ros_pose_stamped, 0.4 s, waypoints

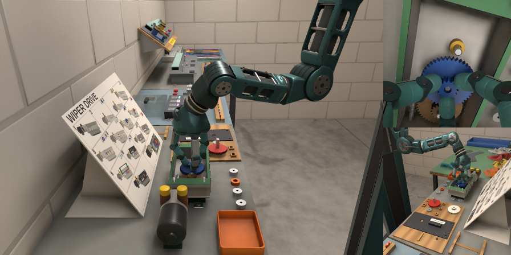R 398 236 933, 0 0 -100, -100 -10 0, 17, tips 0 -16 153, 15 9 152, -15 9 153. Base. Camera 124 873 1329, 36 -85 -39, -92 -39 -2
pose: {position: {x: 0.3985, y: 0.2362, z: 0.9329}, orientation: {x: 0.740, y: -0.672, z: 0.001, w: 0.001}}
gripper: {position: 0.0174}
thumb: {thumb_x: 0.0000, thumb_y: -0.0161, thumb_z: 0.1525}
index: {index_x: 0.0155, index_y: 0.0089, index_z: 0.1523}
middle: {middle_x: -0.0147, middle_y: 0.0085, middle_z: 0.1528}
base: {forward: 0.0000, left: 0.0000, turn_left: 0.000}

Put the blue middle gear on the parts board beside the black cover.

pose: {position: {x: 0.3987, y: 0.2363, z: 0.9396}, orientation: {x: 0.740, y: -0.672, z: 0.001, w: 0.002}}
gripper: {position: 0.0002}
thumb: {thumb_x: 0.0000, thumb_y: -0.0060, thumb_z: 0.1471}
index: {index_x: 0.0014, index_y: 0.0009, index_z: 0.1453}
middle: {middle_x: -0.0002, middle_y: 0.0005, middle_z: 0.1448}
